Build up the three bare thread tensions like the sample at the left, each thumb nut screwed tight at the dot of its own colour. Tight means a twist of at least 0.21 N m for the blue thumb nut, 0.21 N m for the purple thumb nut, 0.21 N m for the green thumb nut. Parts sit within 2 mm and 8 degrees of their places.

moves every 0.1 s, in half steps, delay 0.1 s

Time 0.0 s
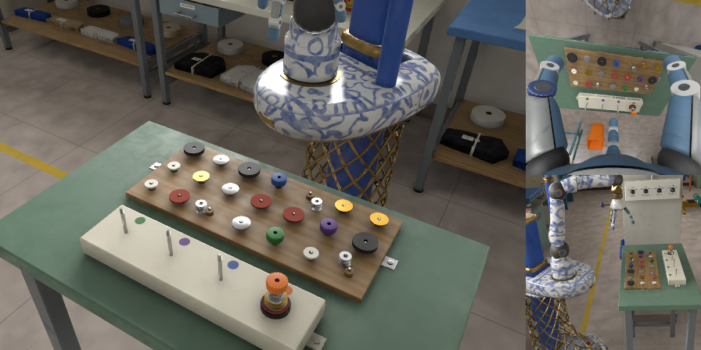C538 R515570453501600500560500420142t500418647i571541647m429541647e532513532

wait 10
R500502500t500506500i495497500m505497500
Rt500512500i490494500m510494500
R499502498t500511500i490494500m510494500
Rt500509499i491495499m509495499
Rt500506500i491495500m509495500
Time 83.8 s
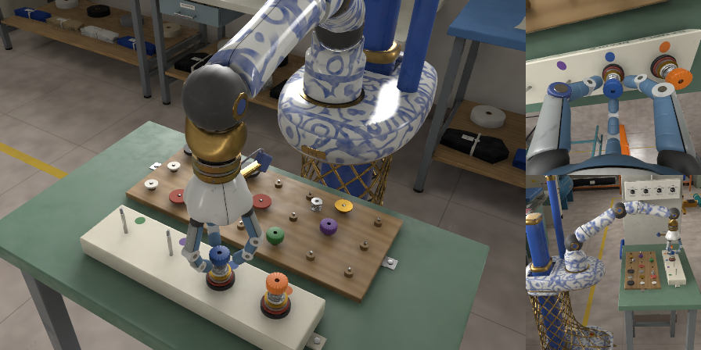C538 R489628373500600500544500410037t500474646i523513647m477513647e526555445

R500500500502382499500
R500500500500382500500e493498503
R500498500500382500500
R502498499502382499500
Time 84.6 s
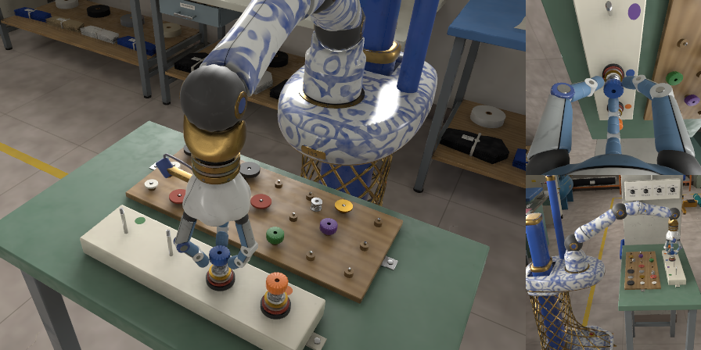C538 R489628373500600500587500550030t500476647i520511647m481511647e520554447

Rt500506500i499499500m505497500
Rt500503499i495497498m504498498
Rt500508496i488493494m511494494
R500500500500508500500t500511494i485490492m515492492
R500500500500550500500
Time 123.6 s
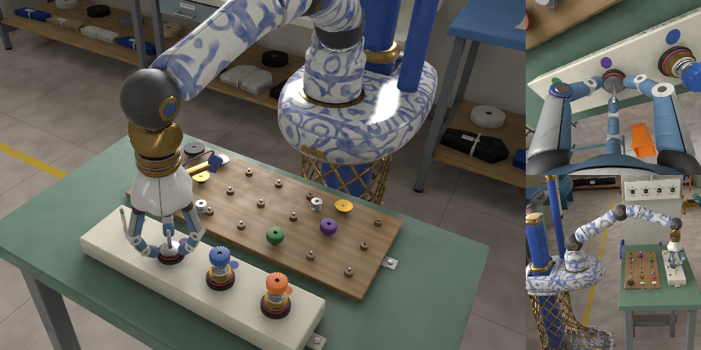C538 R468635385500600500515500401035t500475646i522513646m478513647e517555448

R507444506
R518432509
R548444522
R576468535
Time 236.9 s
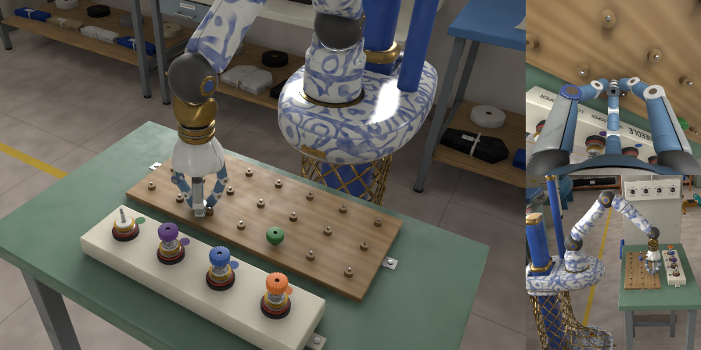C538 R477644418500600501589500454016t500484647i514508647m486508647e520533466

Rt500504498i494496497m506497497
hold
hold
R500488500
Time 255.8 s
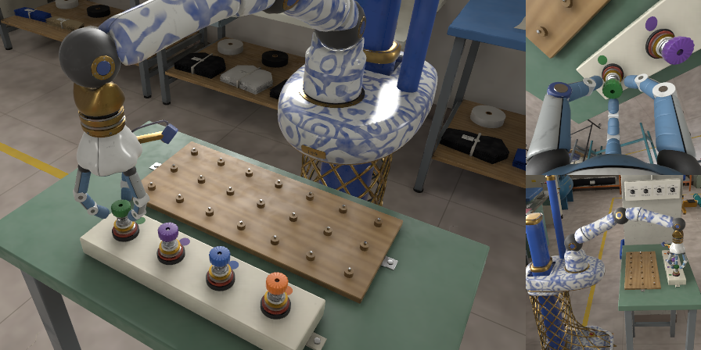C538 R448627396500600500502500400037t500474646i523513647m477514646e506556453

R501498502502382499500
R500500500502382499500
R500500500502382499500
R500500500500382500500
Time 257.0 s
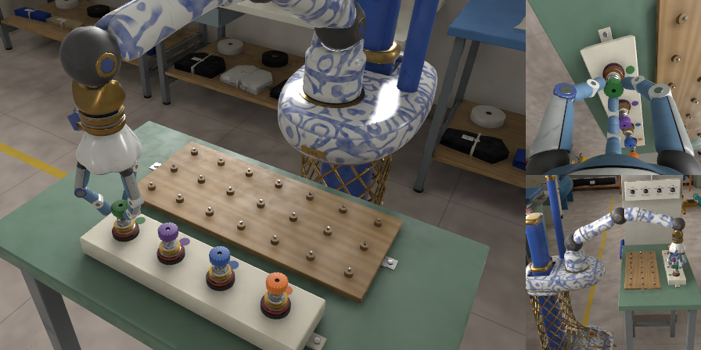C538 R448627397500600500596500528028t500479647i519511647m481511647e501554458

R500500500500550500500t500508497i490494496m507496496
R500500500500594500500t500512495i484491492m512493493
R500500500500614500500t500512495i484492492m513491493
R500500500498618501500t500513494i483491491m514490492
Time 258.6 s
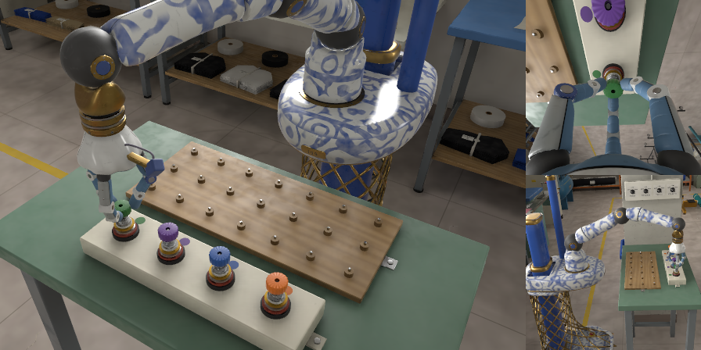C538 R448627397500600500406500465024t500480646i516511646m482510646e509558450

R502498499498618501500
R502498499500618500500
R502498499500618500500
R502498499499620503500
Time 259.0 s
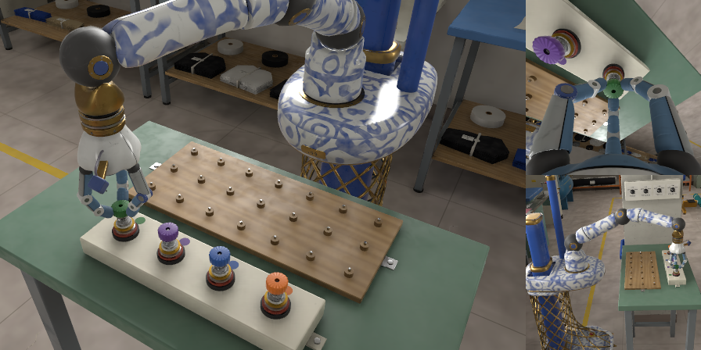C538 R448627397500600500414500551024t500481646i517511646m482511646e511560448

R503498501499620503500
R502498499498618501500e510512489
R502498499498618501500
R502498499500614500500t500511496i486491493m513490493
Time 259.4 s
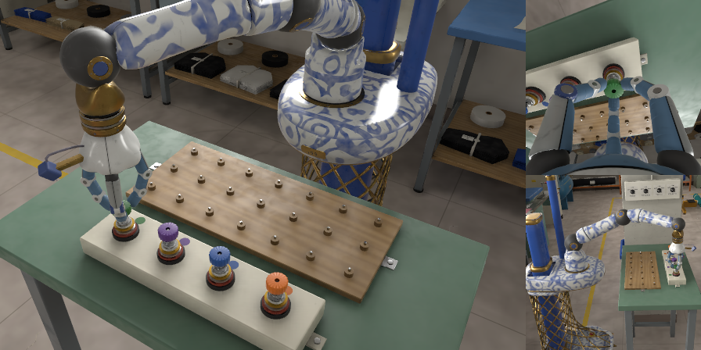C538 R448627397500600500487500599024t500481646i517511647m483511646e513562446

R502498499500588500500t500504499i495497498m505496498
R502498499500550500500t500499500i500501500m499500500
R503498501500480500500i500501500m499500500
R501500502500414500500t500498499i500501499m498501500
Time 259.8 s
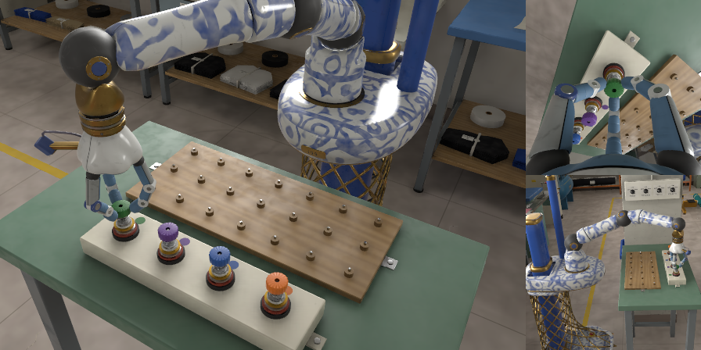C538 R448627396500600500549500587027t500479647i520511647m483512646e513564445

R500500500502386499500t500498499i500501499m497501500
R500498500502382499500t500496500i502501499m497502500e494494505
R500500500502382499500t500497500i502500499
R500500500501382497500i503501500
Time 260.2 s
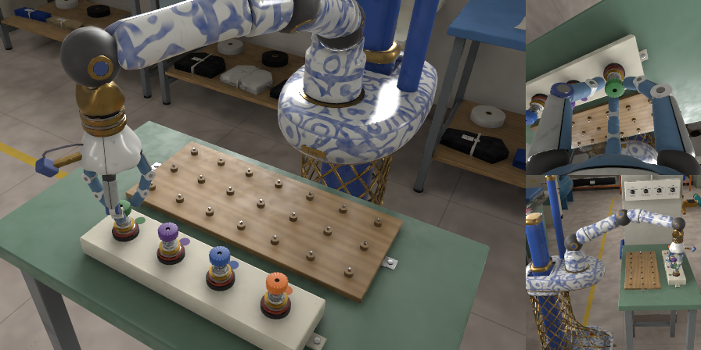C538 R448627396500600500476500597032t500476646i520513647m480512646e512562446

R498498501499382498500t500499500i502500500m499500500
R499498503500382500500m499500500
R501500502502380499500m498500500e496494506
R500500500502380499500
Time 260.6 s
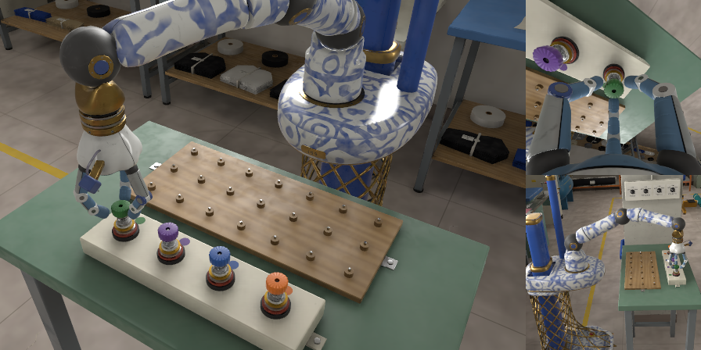C538 R448627396500600500409500542036t500474646i523514646m479513646e511559448

R498502501502382499500
R500500500502382499500
R500500500501382497500
R500500500501382497500
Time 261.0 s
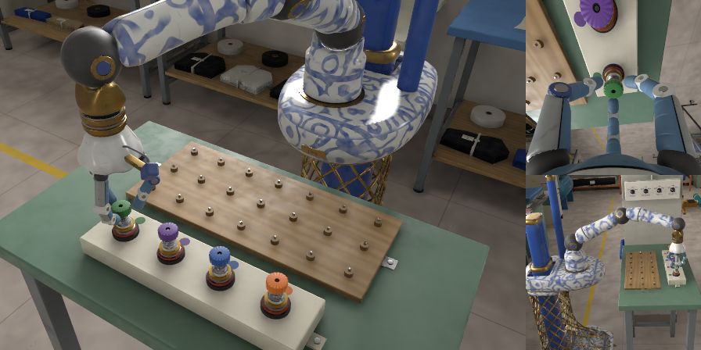C538 R448627397499600500411500455037t500474646i523513646m477513646e509558450

R498500501500382500500
R500500500500382500500e494494507
R500500500502382499500
R500500500502382499500
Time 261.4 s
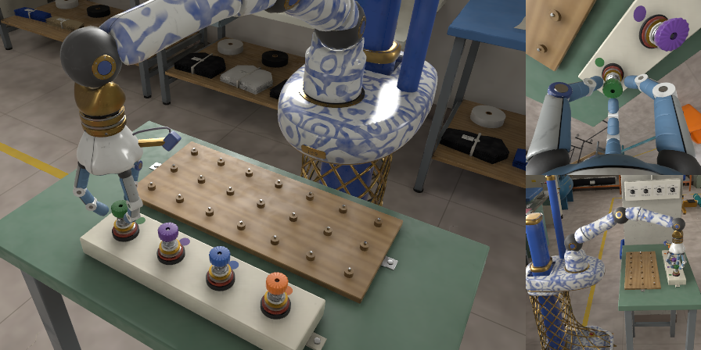C538 R448627396500600500480500402037t500474646i523513646m477513646e507556452

R500500500502382499500
R501498502502382499500
R500498500502382499500
R498500501502382499500
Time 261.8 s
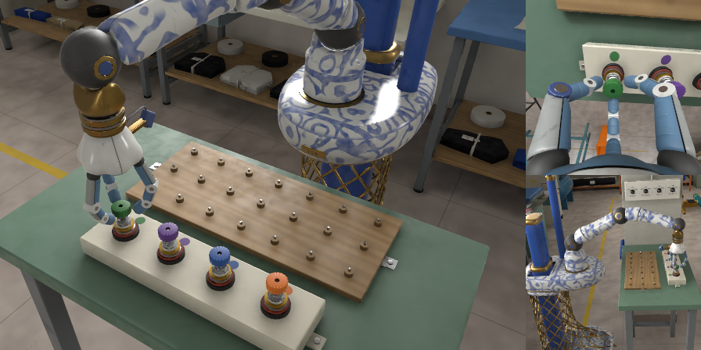C538 R448627396500600500564500423037t500474646i523513646m477513646e504555455

R500500500499382498500
R500500500499388498500t500501500i498499500m502499500e493496508
R501500502500412500500t500504500i496497500m504498500
R502500499500442500500
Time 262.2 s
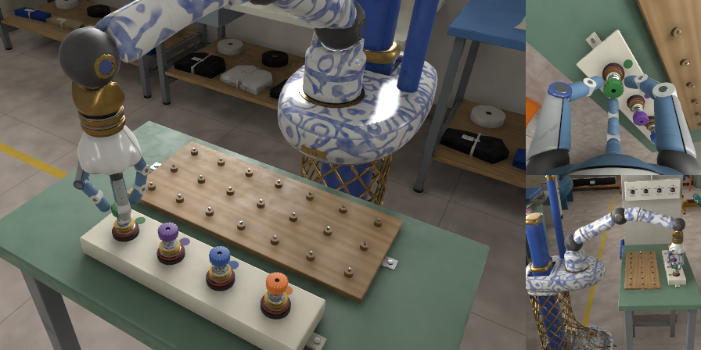C538 R448627397500600500600500500036t500475646i523513646m477513646e501555457

R500498500500470500500t500504500i496497500m504498500
Rt500504500i496498500m504498500
Rt500499500i499500500m504498500
R500500500t500502499i496498498m503498498
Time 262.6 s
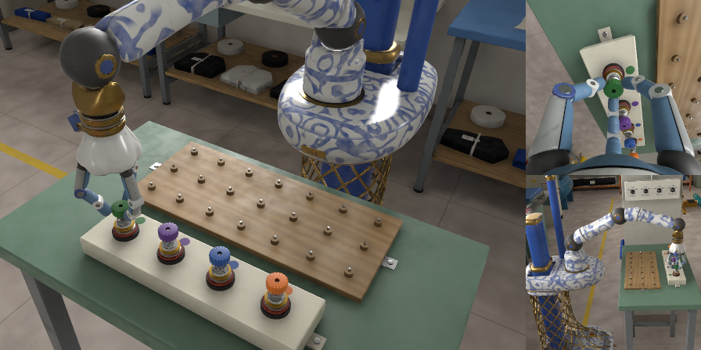C538 R448627397500600500596500528028t500478646i519511647m481511647e501554458

R500500500500508500500t500508497i489493495m510494495
R500500500500550500500t500511495i485491492m513493493
R500500500500594500500t500510496i486492493m512493494
R500498500498614501500t500510496i485492493m513492494
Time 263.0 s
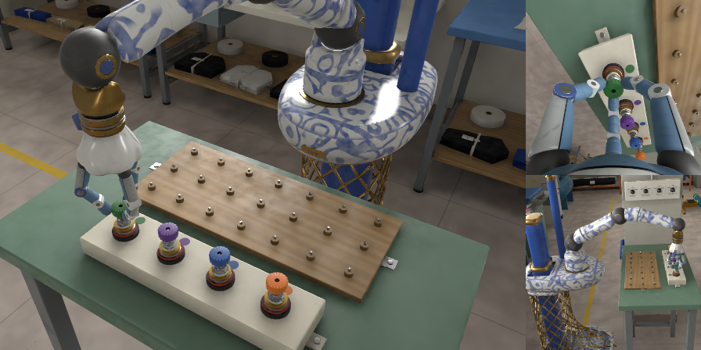C538 R448627397500600500599500512025t500479646i518510646m483510646e501554457

R500498500499618503500t500512495i483491491m514491492
R500498500500620500500t500513494i482490490m516490491
R500498500500620500500t500514494i481490490
R500498500498618501500m516490491
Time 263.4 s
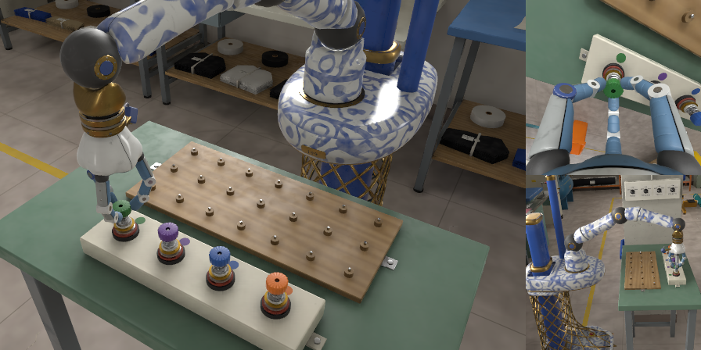C538 R448628396500600500572500431024t500480646i518509646m483510646e503555455

R503498501498618501500e517504485
R502498499500618500500
R502498499500618500500
R502498499498618501500
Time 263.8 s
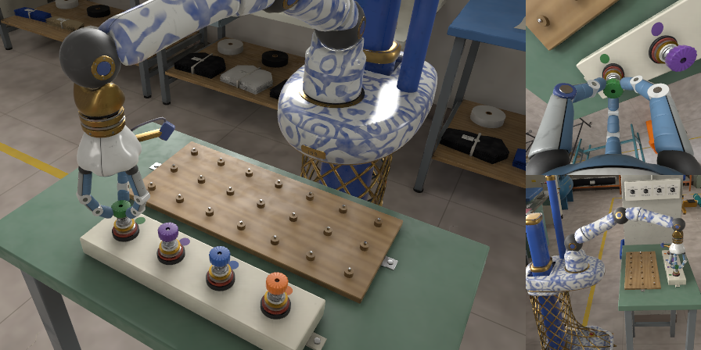C538 R448628397500600500491500400024t500480646i517509646m483510646e506557452

R502498499498618501500
R502498499498618501500
R502498499498618501500
R502498499500618500500m518490490
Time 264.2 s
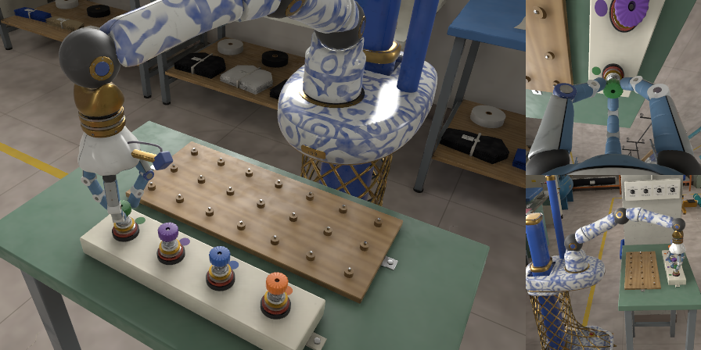C538 R448628397500600500417500445024t500480646i517510646m483510646e508558451

R502498499500618500500e511514486
R502498499499620503500
R502498499499620503500
R502498499498618501500
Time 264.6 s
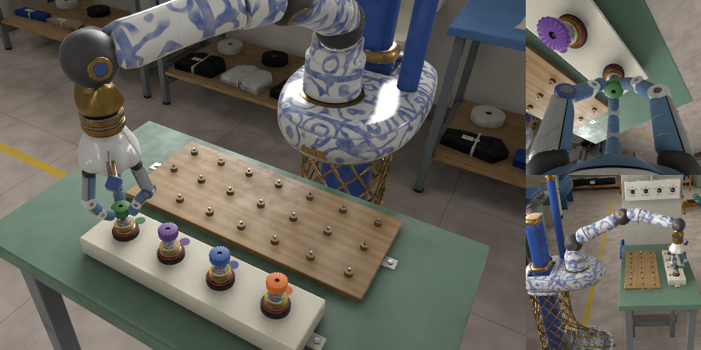C538 R448628397500600500405500531024t500480646i517510646m483510646e511560448

R502498499498618501500
R502498499501618502500
R502498499500618500500
R502498499498618501500
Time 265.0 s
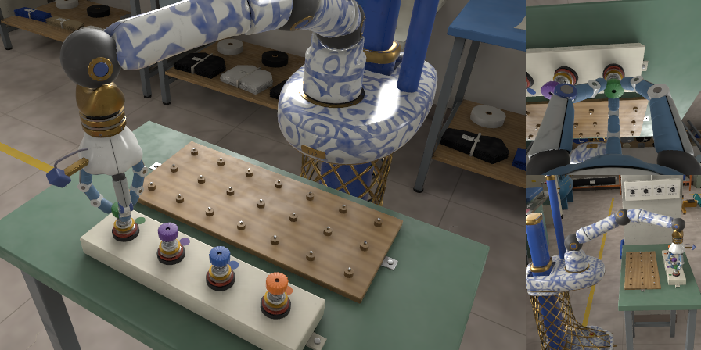C538 R448628397500600500465500594024t500481646i518510647m483511646e512562446

R502498499499614503500t500510496i485492493m513491493e510512489
R502498499501588502500t500503499i495497498m504497498
R502498499500550500500t500499500i500501500m499500500
R500498500500480500500t500499500i500501500m498501500
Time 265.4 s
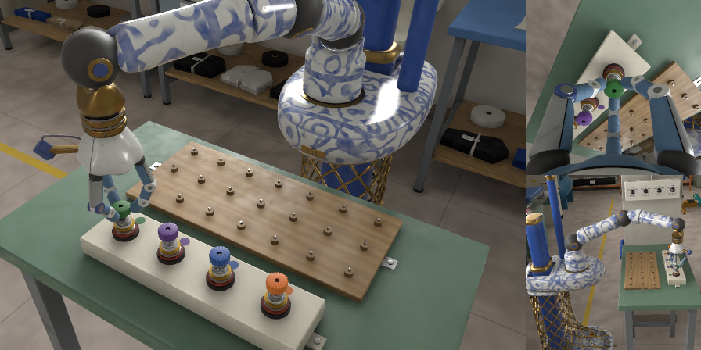C538 R448628397500600500543500590025t500480646i519510647m483511646e514564445

R500498500500416500500t500498499i500501499m498501500
R501500502501386497500t500498500i501501500m498501500
R499500503501382497500t500497500i502500499m497502500
R500500500500382500500i502500499e495492503
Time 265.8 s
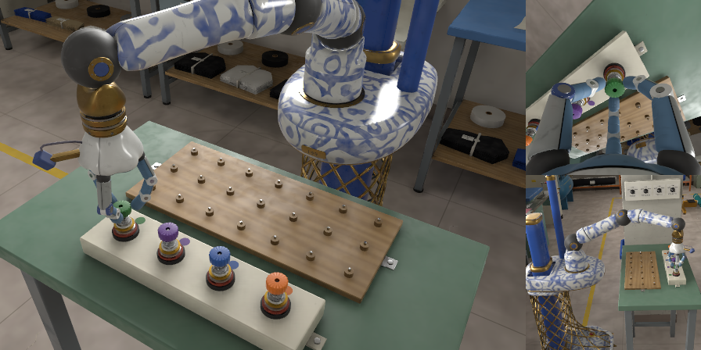C538 R448627397500600500499500600030t500478646i521513647m481512646e513562446

R500498500500382500500t500498500m498501500
R500498500502382499500t500498500i501501500m498500500
R498500501502382499500
R500500500502382499500
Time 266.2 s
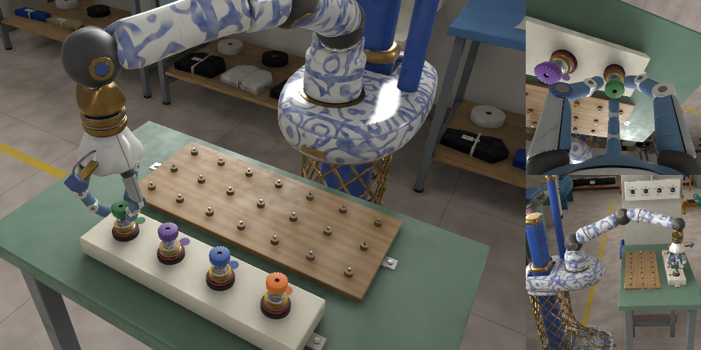C538 R448627396500600500421500561035t500475646i523513646m478513646e511560447

R500498500502382499500
R498498501501380497500e491496509
R500500500501380497500
R500500500500382500500
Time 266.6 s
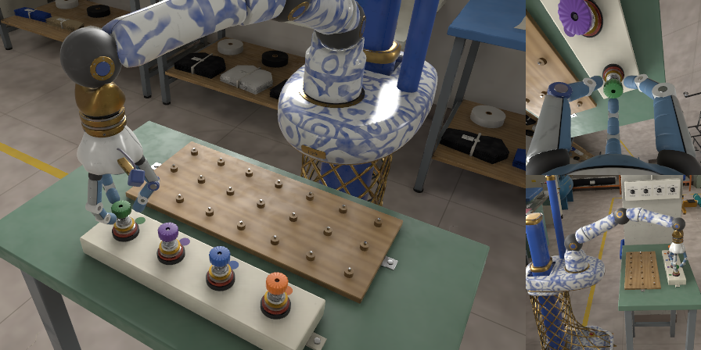C538 R448627397500600500403500476036t500474646i523513646m477513646e509559450

R500500500500382500500
R501498502502382499500
R498500501502382499500
R500500500502382499500
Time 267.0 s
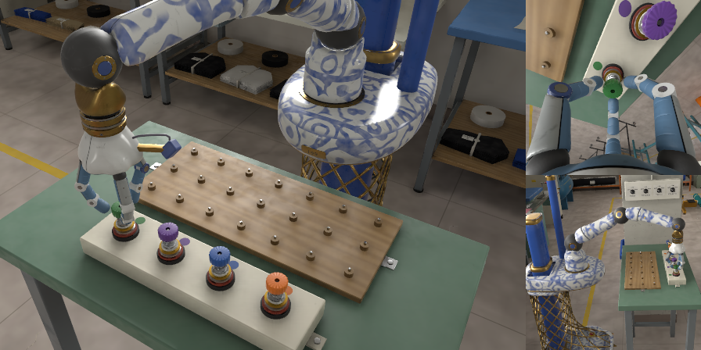C538 R448627397500600500458500409036t500474646i523513646m477513646e507556452

R500500500502382499500e492498506
R500498500501382497500
R501500502502382499500
R501500502500382500500
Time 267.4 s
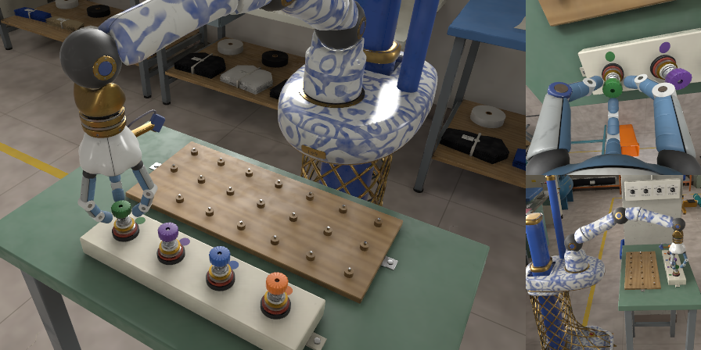C538 R448627396500600500545500411036t500474646i523513646m477513646e505556454

R500500500502382499500
R500500500502382499500
R500500500500388500500t500502500i498499500m502499500
R500498500500412500500t500504500i496497500m504498500
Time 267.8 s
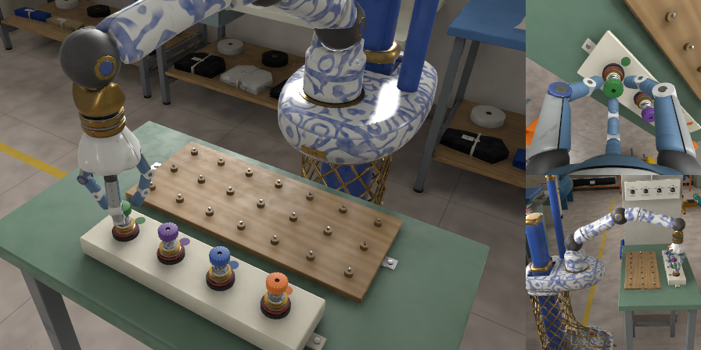C538 R448628397500600500598500480036t500474646i523513646m477513646e502555457

R500498500500442500500e497500499
R500500500500470500500t500504500i496497500m504498500
Rt500504500i499500500m504498500
Rt500499500m504498500
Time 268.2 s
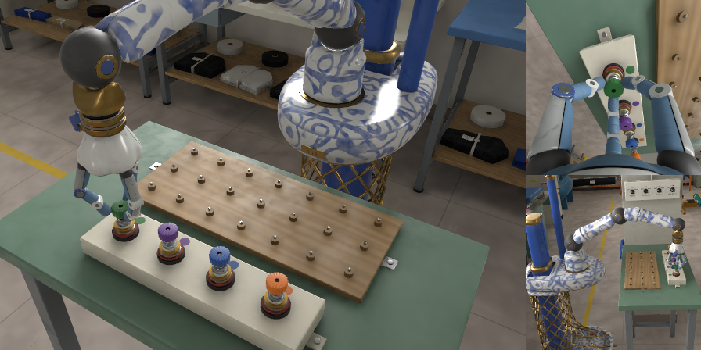C538 R448627397500600500596500527028t500478646i519511647m481511646e501554457

Rt500502499i495497498m504498498
R500500500500510500500t500507497i489493495m509494495
R500500500500550500500t500511496i485491493m513493493
R500500500500594500500
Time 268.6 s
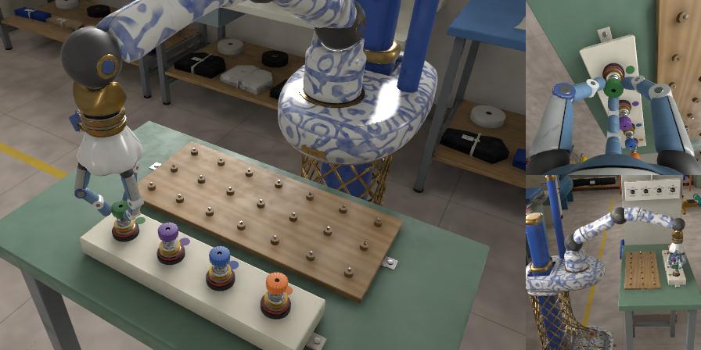C538 R448627396500600500597500525026t500479646i519511647m483510646e501554457

R500498500498614501500t500510495i485491492m512492493
R500498500498618501500t500512494i484491491m514491492
R500498500498618501500t500513494i482490490m516490491
R500498500500618500500t500514494i481490490
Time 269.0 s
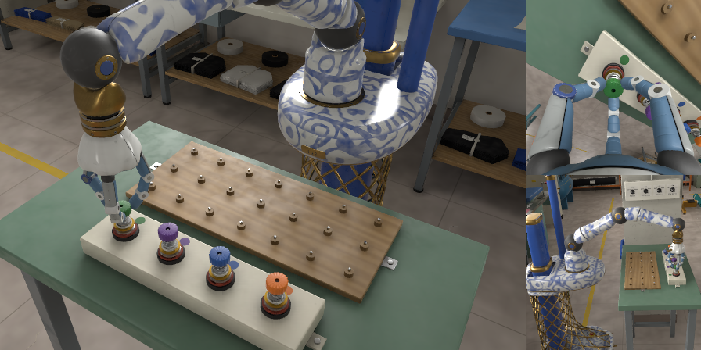C538 R448628396500600500586500449024t500479646i518510646m483510646e503555456

R501498502500618500500m516490491
R501498502498620501500e516504486
R503498501498620501500
R502498499498618501500
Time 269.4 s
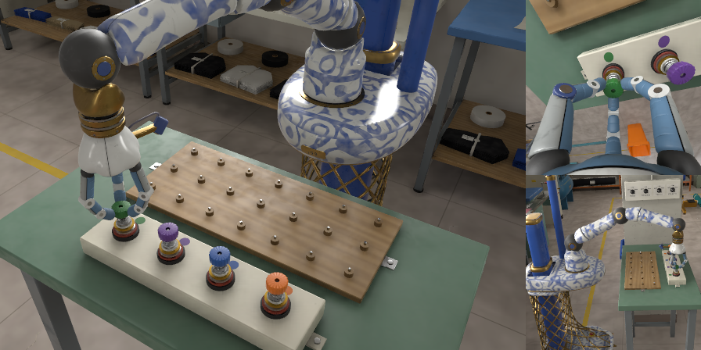C538 R448628397500600500513500401024t500480646i517510646m483510646e506556453

R502498499498618501500
R502498499500618500500i483488490m517490490
R502498499500618500500
R502496499498618501500
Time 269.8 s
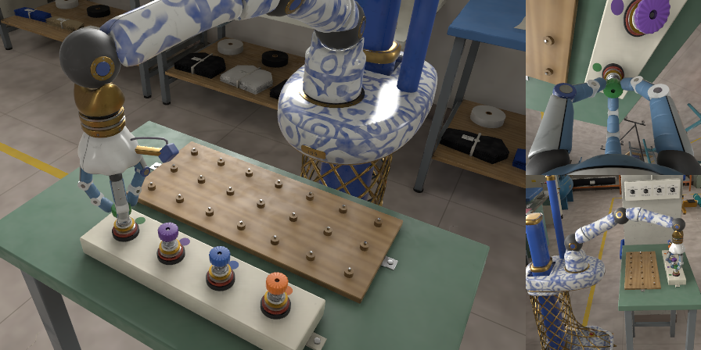C538 R448628397500600500431500428024t500480646i517510646m483510646e508558451

R502498499499618503500e516508488
R502498499499618503500
R504496498498618501500
R504496498498618501500
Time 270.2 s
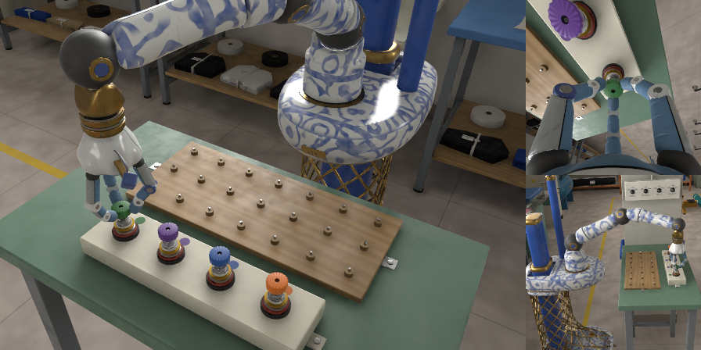C538 R448628397500600500400500509024t500480646i517510646m483510646e510559449

R502498499498618501500
R502498499498618501500
R501496497500618500500e511516490
R501496497501620502500
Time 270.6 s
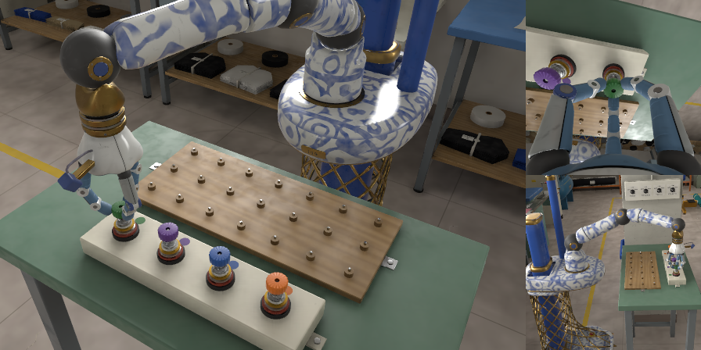C538 R448628397500600500445500583024t500480646i518510646m483510646e512561447

R501498497499620503500
R502496499498612501500t500510496i486491493m513491493
R502496499500588500500t500503499i495497498m504497498
R502498499500550500500t500499500i499500500m499500500
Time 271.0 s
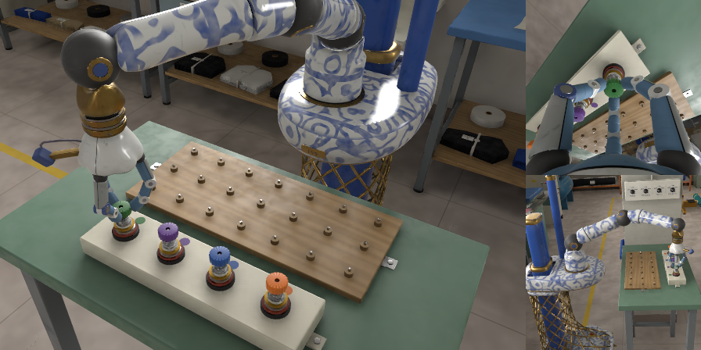C538 R448628397500600500529500596024t500480646i518510647m484511646e513563445

R500498500500480500500t500499500i500501500m498500500
R500498500500416500500t500498499i500501499m498500500
R500498500502386499500t500498500i501500499m498501500e496494506
R500498500502382499500t500497500i502500499m497502500
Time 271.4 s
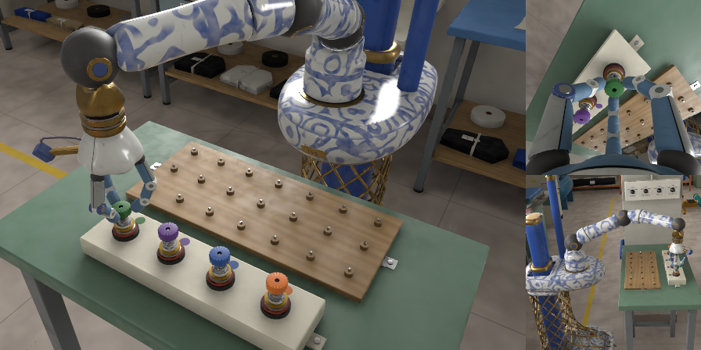C538 R448627396500600500521500598029t500478646i520513647m482511646e513563445

R500500500502382499500t500499500m498502500
R500500500499382498500
R498500501499382498500t500499500i501501500m498501500
R499498503502382499500
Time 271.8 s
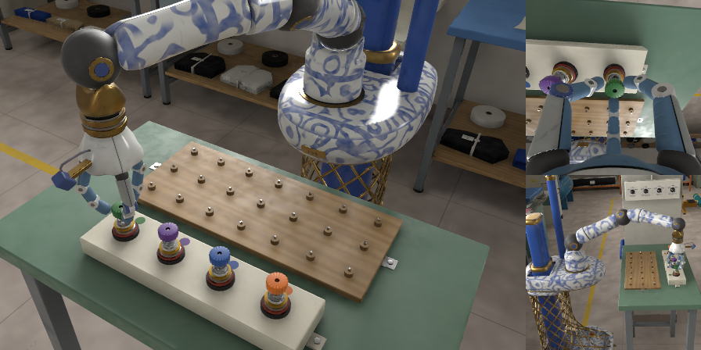C538 R448627396500600500437500577033t500476646i522513646m479513646e512561447

R501500502502380499500t500498500e495494504
R500500500502380499500
R500500500500382500500t500499501
R498500501499382498500
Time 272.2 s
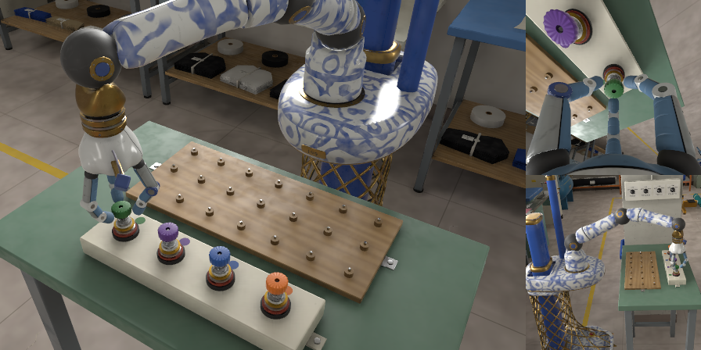C538 R448628396500600500400500498036t500474646i522513646m478513646e510559449

R500500500502382499500
R500500500502382499500
R500500500502382499500
R498500501502382499500e492500506
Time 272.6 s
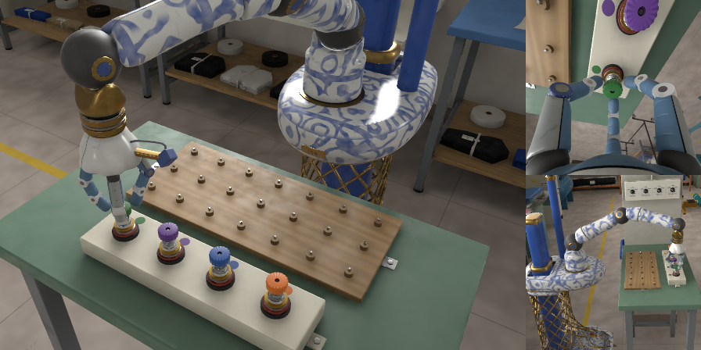C538 R448628396500600500439500421036t500474647i523513646m478513646e508557451

R500500500502382499500
R500500500502382499500
R499500503502382499500
R500500500501382497500
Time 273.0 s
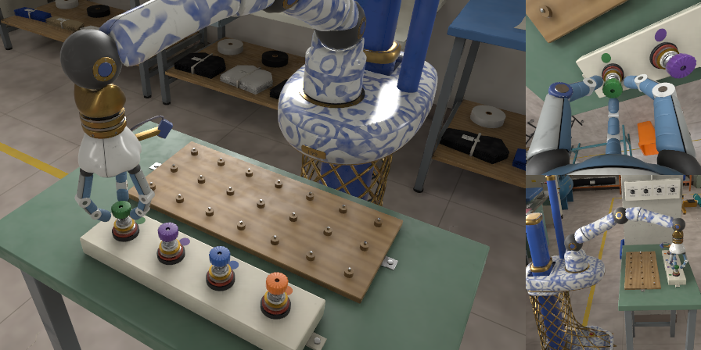C538 R448628396500600500524500403036t500474647i523513646m478513646e506556453

R502500499499382498500
R500500500500382500500
R501498502502382499500
R500500500502388499500t500503500i498499500m502499500e492500506
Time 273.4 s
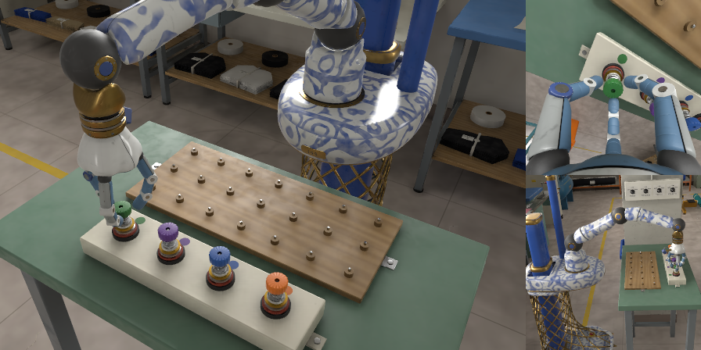C538 R448628396500600500591500458036t500474647i523513646m478513646e503555456

R500500500500412500500t500506500i496497500m504497500
R500500500500442500500
R498498501500470500500t500506500i496497500m504497500
Rt500500499i496498500m504498500
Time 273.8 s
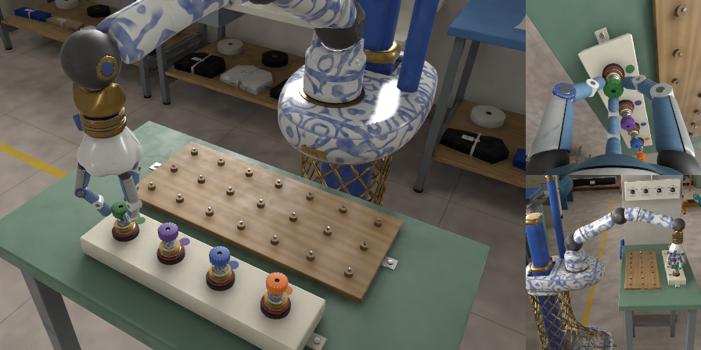C538 R448628397500600500597500523029t500478647i520511647m481511646e501554457

Rt500504498i497498498m503498498
Rt500510496i490493495m510494495
R500500500500508500500t500516493i482489490m517490490
R500498500500546500500t500523488i473484482m526485483
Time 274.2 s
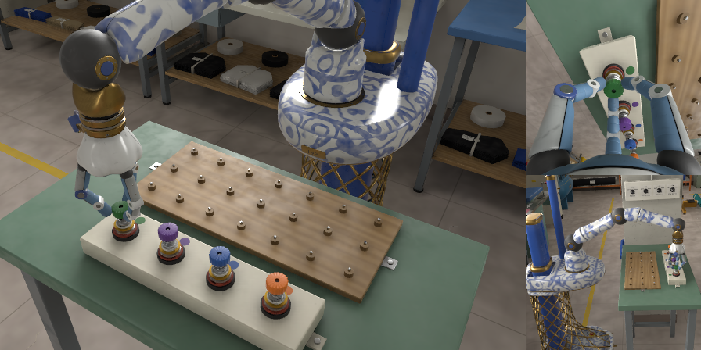C538 R448628397500600500596500528026t500480646i518511646m482510646e501554457

R502498499498588501500t500525486i470482479m529483480
R502498499498606501500
R503498501498610501500
R503498501500610500500m527484480
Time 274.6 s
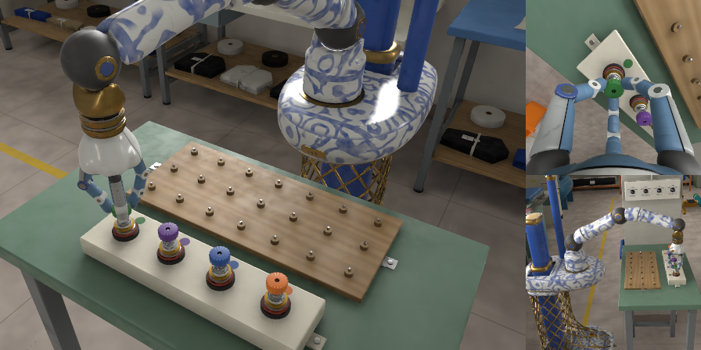C538 R448628396500600500596500473023t500481646i518510646m484510646e502555456

R503498501500610500500
R502498499498610501500e516506486
R502498499498610501500
R502498499500610500500
